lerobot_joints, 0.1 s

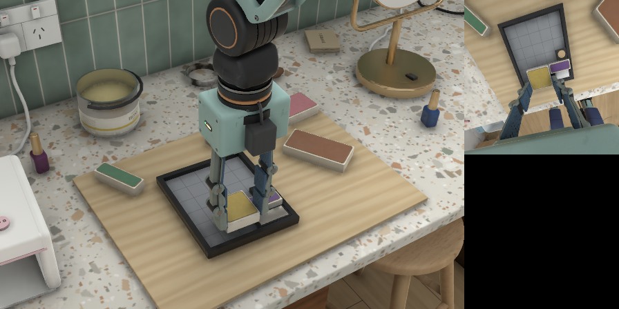R joints -31 33 -4 112 3 35 12, 430 211 66, 0 0 -100, 22 -98 0, 50. Torso joints 355. Camera -165 407 682, 73 -22 -64, -28 -96 2
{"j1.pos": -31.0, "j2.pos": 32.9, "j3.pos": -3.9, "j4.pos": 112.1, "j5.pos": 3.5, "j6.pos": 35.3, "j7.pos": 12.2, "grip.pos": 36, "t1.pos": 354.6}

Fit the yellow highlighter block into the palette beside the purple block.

{"j1.pos": -30.9, "j2.pos": 33.6, "j3.pos": -3.8, "j4.pos": 112.1, "j5.pos": 3.6, "j6.pos": 34.5, "j7.pos": 12.1, "grip.pos": 32, "t1.pos": 354.6}
